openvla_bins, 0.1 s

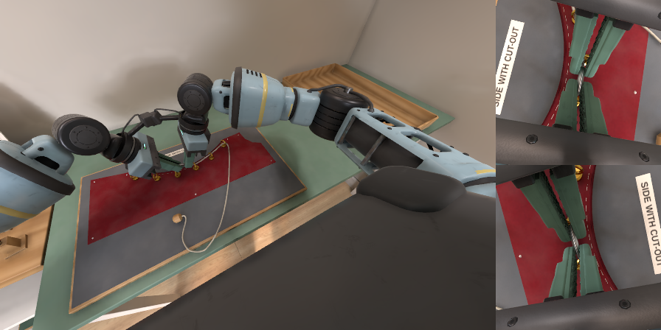R -177 -9 490, -33 69 64, -45 -71 54, 5. L -208 3 480, 48 29 83, 47 71 -52, 5. Base. Camera 447, 0 -60 -80

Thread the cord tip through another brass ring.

128 128 128 128 128 128 1 128 128 128 127 128 128 75 128 128 128
